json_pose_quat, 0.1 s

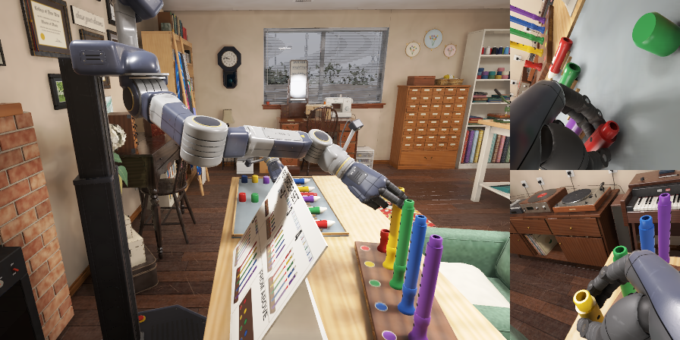R 648 -552 210, 78 -10 -62, -13 -99 1, 17, tips 17 29 124, 23 60 125, 7 61 125, -10 43 56, -22 42 51. L 577 16 25, 40 -16 -90, 25 97 -6, 17, tips 14 -30 124, 24 -62 126, 6 -63 125, -10 -40 63, -21 -40 57. Base. Camera 128 -1125 496, 26 92 -29, 96 -27 -1
{"right": {"position": [0.648, -0.552, 0.210], "rotation": [0.030, 0.897, -0.056, 0.437], "gripper": 0.017, "thumb": [0.017, 0.029, 0.124], "index": [0.023, 0.060, 0.125], "middle": [0.007, 0.061, 0.125], "ring": [-0.010, 0.043, 0.056], "little": [-0.022, 0.042, 0.051]}, "left": {"position": [0.577, 0.016, 0.025], "rotation": [0.213, 0.118, 0.968, -0.059], "gripper": 0.017, "thumb": [0.014, -0.030, 0.124], "index": [0.024, -0.062, 0.126], "middle": [0.006, -0.063, 0.125], "ring": [-0.010, -0.040, 0.063], "little": [-0.021, -0.040, 0.057]}, "base": [0.000, 0.000, 0.000]}

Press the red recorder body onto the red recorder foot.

{"right": {"position": [0.649, -0.551, 0.199], "rotation": [0.027, 0.901, -0.058, 0.430], "gripper": 0.002, "thumb": [0.017, 0.059, 0.112], "index": [0.021, 0.045, 0.119], "middle": [0.006, 0.045, 0.117], "little": [-0.021, 0.041, 0.051]}, "left": {"position": [0.578, 0.015, 0.037], "rotation": [0.213, 0.118, 0.968, -0.058], "gripper": 0.003, "thumb": [0.017, -0.053, 0.116], "index": [0.022, -0.049, 0.122], "middle": [0.006, -0.053, 0.121], "ring": [-0.010, -0.040, 0.061], "little": [-0.020, -0.039, 0.056]}}
